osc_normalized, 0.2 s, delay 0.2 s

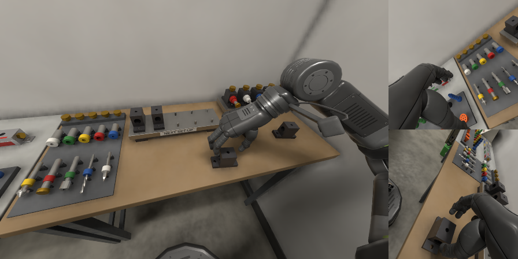R 392 -189 72, 0 0 -100, 13 99 0, 58, tips 15 11 125, 24 83 125, 6 83 125, -10 40 66, -21 39 59. L 386 325 212, 0 0 -100, -100 0 0, 96, tips 15 12 123, 21 -106 124, 4 -106 125, -13 -107 122, -28 -104 102. Base. Head -15 31. Camera 216 -22 362, 66 -22 -72, -24 -97 7

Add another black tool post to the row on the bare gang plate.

[-0.001, -0.002, -0.007, 0.000, 0.000, 0.000, -0.20, 0.000, 0.000, 0.000, 0.000, 0.000, 0.000, 0.000, 0.000, 0.000, 0.000, 0.000, 0.000, 0.000, 0.000, 0.000, 0.000, 0.000, 0.000, 0.000, 0.000, 0.000, -1.00, 0.000, 0.000, 0.000, 0.000, 0.000, 0.000, 0.000, 0.000, 0.000, 0.000, 0.000, 0.000, 0.000, 0.000, 0.000, 0.000, 0.000, 0.000, 0.000, 0.000]
